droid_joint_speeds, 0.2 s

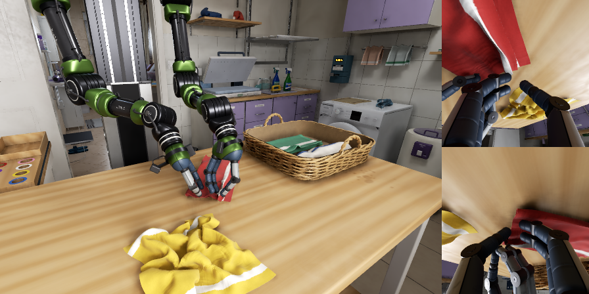R joints -29 13 74 -24 -44 -114, 589 68 907, 17 38 -91, -95 30 -5, 13, tips 0 -16 146, 12 15 146, -12 14 146. L joints -7 11 79 -6 -42 -139, 640 113 920, 20 -35 -91, 92 38 6, 14, tips 0 16 146, 12 -15 146, -12 -15 146. Torso joints 778. Base. Camera 1123 -159 1263, -81 46 -36, 50 87 0

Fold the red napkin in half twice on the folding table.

[0.00, 0.00, -0.03, -0.01, 0.03, 0.01, 0.89, 0.000, 0.000, 0.000, 0.000, 0.000, 0.000, 0.000, 0.000, 0.000, 0.00, 0.00, 0.00, 0.00, 0.00, 0.00, 0.89, 0.000, 0.000, 0.000, 0.000, 0.000, 0.000, 0.000, 0.000, 0.000, 0.000, 0.000, 0.000, 0.00]
